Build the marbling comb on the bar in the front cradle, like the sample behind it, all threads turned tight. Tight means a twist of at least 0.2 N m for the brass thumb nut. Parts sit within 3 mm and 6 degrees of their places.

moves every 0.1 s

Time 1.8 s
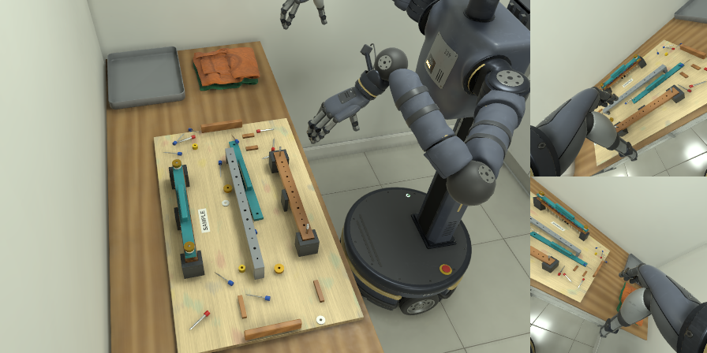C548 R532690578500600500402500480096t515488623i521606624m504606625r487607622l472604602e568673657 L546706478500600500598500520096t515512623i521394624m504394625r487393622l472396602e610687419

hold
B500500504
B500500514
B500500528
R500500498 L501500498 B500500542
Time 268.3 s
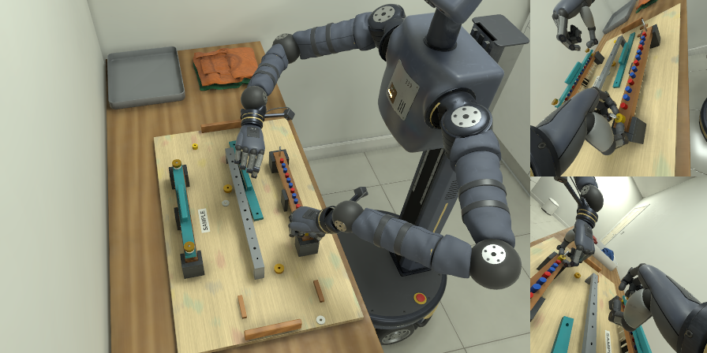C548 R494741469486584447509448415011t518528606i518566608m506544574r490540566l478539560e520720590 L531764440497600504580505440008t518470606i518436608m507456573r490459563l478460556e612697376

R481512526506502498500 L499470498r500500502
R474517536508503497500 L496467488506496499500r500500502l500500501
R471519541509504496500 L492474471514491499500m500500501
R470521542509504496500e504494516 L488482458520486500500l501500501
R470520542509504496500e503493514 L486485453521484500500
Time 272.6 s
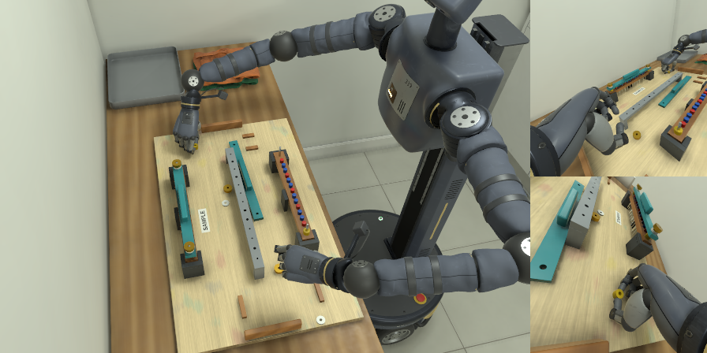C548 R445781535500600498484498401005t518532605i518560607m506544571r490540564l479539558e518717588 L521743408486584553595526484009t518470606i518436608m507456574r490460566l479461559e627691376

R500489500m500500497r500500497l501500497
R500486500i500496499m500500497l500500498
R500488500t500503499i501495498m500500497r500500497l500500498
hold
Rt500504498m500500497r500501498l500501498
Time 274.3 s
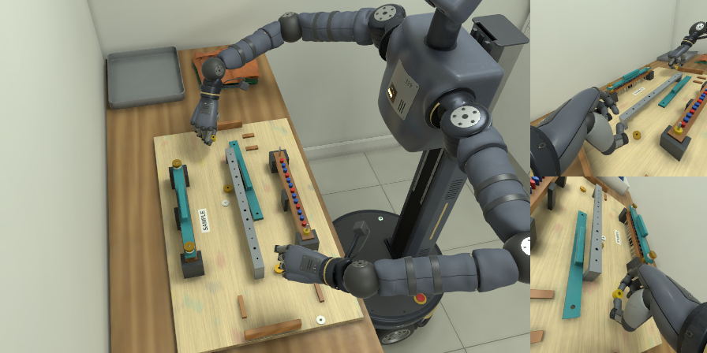C548 R464765529500600497475497403004t518533606i518560608m507544565r490542558l478542552e524711608 L521742408486583553595526484009t518470606i518436608m507456574r490460566l479461559e627691376

R553481482499506499500t501506497i501493496m500501498r499501498
R553481482499507499500t501507497i502492496
R553481482498507499500t501508497i502491496
R553482482498507499500t501508496
R552484482499507499500i501491495
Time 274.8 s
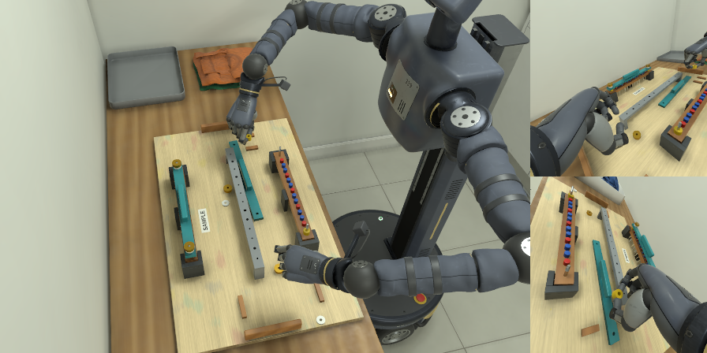C548 R492755520499600495463495407005t518533606i519560608m507545563r489543556l478542551e530706619 L521743408486583553595526484009t518470606i518436608m507456574r490460566l479461559e627691376

R549487483499506499500
R544491485499505499500
R532499490499504499500
R520505494499503499500
R510508497t500507497i501492496
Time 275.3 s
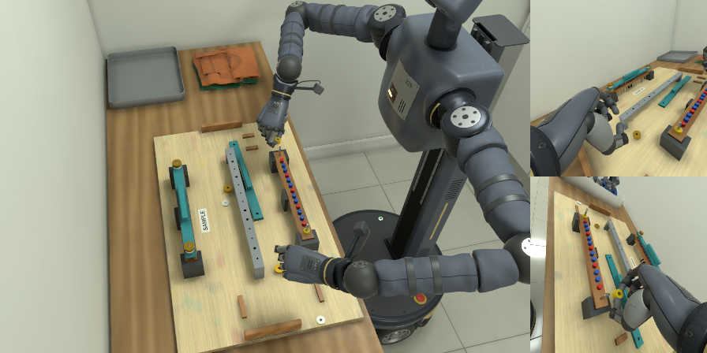C548 R511752514499600494455494411005t518533606i518560608m507545563r489543556l478542551e531708619 L521743408486583553595526484009t518470606i518436608m507456574r490460566l479461559e627691376

R503507499t500506498i501493497
Rt500504498i501495497
Rt500503498
Rm500500501r500500501
Ri501495498
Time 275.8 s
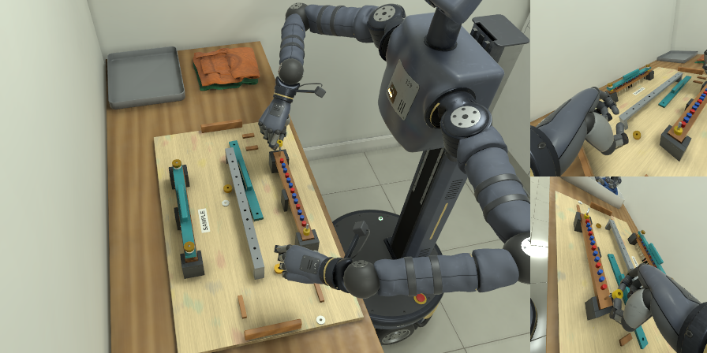C548 R513754513500600494455494411005t518533606i518560608m507545563r489543556l478542551e531709618 L521743408486584553595526484009t518470606i518436608m507456574r490460566l479461559e627691376

Rl501500501
hold
hold
R501501498501500500500
R502501496502500499500
R501501497
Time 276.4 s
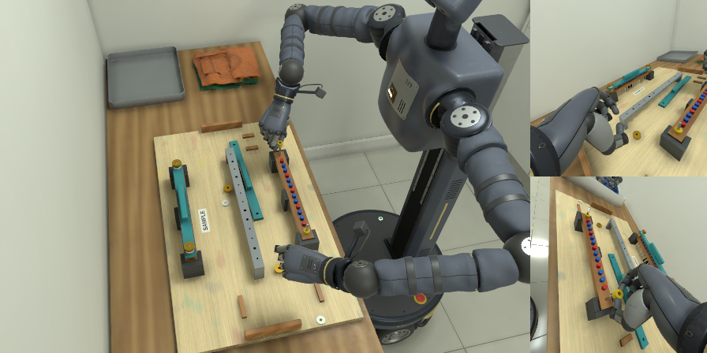C548 R513754513501600495455496411005t518533606i518560608m507545564r490543557l478542552e530710617 L521743408486584553595526484009t518470606i518436608m507456574r490460566l479461559e627691376

R500502499
R501503500
R501503500
R500503500
R500503500
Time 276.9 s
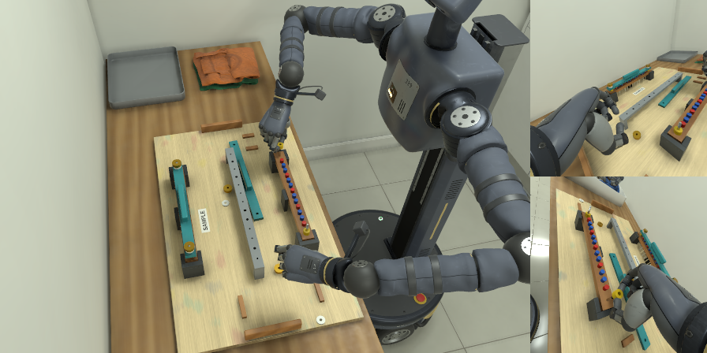C548 R513756512501600495455496411005t518533606i518560608m507545564r490543557l478542552e530710617 L521743408486584553595526484009t518470606i518436608m507456574r490460566l479461559e627691376

hold
hold
hold
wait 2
R500506500
R500513500e501503501
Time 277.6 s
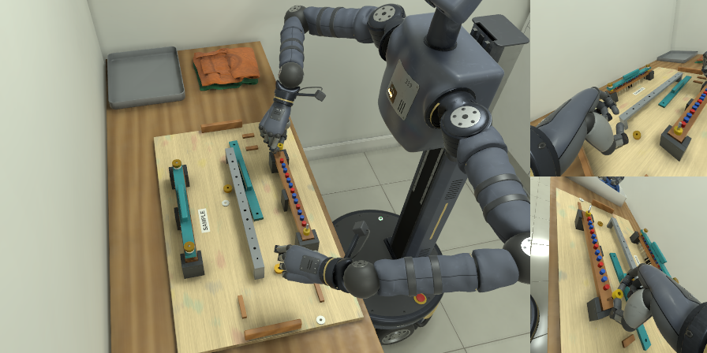C548 R513756512501600495455496411005t518533606i518560608m507545564r490543557l478542552e530711617 L521743408486584553595526484009t518470606i518436608m507456574r490460566l479461559e627691376

R500516500e501504500
R500515500
R500514500
R500509500
R500504500
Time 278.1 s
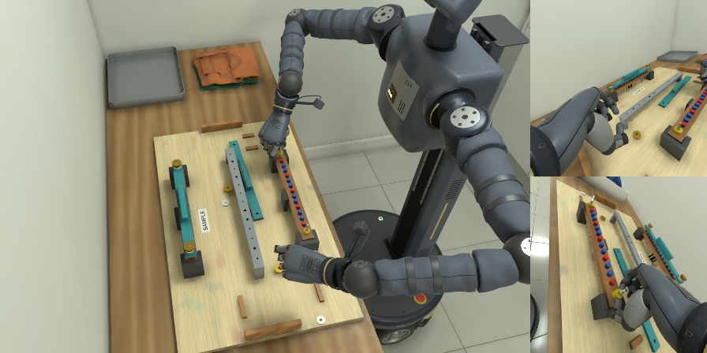C548 R513764512501600495455496411005t518533606i518559608m507545564r490543557l478542552e531714616 L521743408486584553595526484009t518470606i518436608m507456574r490460566l479461559e627691376

hold
hold
hold
Rt500501500i500498499
Rt500501500i500499500
Rt500498500i500502500
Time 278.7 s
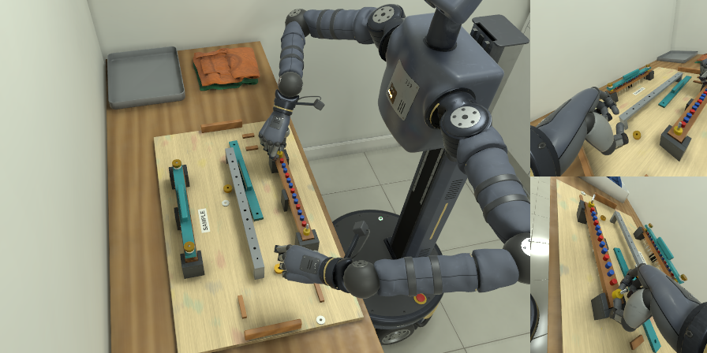C548 R513765512501600495455496411005t518532607i518560608m507545564r490543557l478542552e531714616 L521743408486584553595526484009t518470606i518436608m507456574r490460566l479461559e627691376

Rt500497500i500503500
Rt500496501
Rt500498500
Rt500500499i500502500m500499504r500498503l500498502
Rt500501499m500500506r500499504l500499503
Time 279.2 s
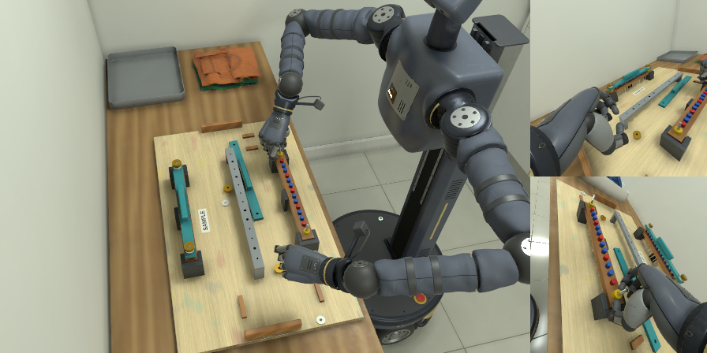C548 R513765512501600495455496411010t518529607i518563608m507545564r490543557l478541552e531714616 L521743408486584553595526484009t518470606i518436608m507456574r490460566l479461559e627691376

Rm500500506r500500504l500500504
Rm500500506r500500504l500500503
Rm500499504r500500502l500500503
Rm500499503r500500502
Rr500500502
